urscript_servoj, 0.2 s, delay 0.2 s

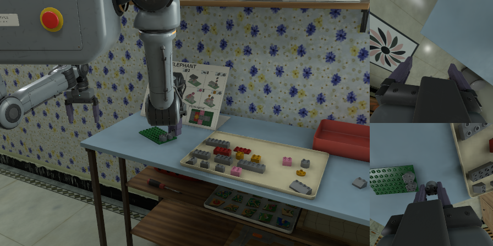R joints 10 0 -5 82 17 -93 29, 486 -233 68, -1 0 -100, -66 -76 0, 30. L joints 5 -1 -17 97 0 -103 16, 446 126 131, 0 0 -100, 0 -100 0, 94. Torso joints 561. Base. Camera -779 -378 626, 92 7 -38, 8 -100 -1
servoj([0.1711, -0.0033, -0.0909, 1.4367, 0.3022, -1.6176, 0.5031]) # right
rq_move(174) # right
servoj([0.0943, -0.0254, -0.2920, 1.6976, 0.0083, -1.7951, 0.2848]) # left
rq_move(0) # left
set_torso([0.561])
set_base([0.000, 0.000, 0.0000])

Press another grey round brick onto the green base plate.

servoj([0.3812, -0.0946, -0.1895, 1.1331, 0.3597, -1.5251, 0.6427]) # right
rq_move(254) # right
servoj([0.0935, -0.0259, -0.2908, 1.6982, 0.0082, -1.7956, 0.2838]) # left
set_base([0.000, 0.000, -0.0002])
